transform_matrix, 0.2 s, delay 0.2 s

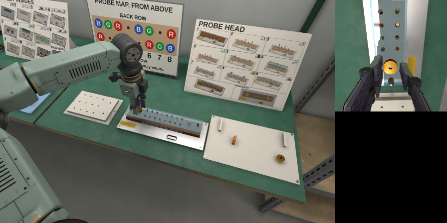R 693 129 75, 0 0 -100, -100 3 0, 30. Base. Camera 280 -122 621, 60 20 -77, 30 -95 -1
matrix: -0.032 -0.999 -0.002 0.693 -0.999 0.032 0.001 0.129 -0.001 0.002 -1.000 0.075; gripper: 0.030
base: 0.000 0.000 0.000

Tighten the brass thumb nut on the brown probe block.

matrix: 0.054 -0.999 -0.002 0.693 -0.999 -0.054 0.002 0.129 -0.002 0.002 -1.000 0.075; gripper: 0.018
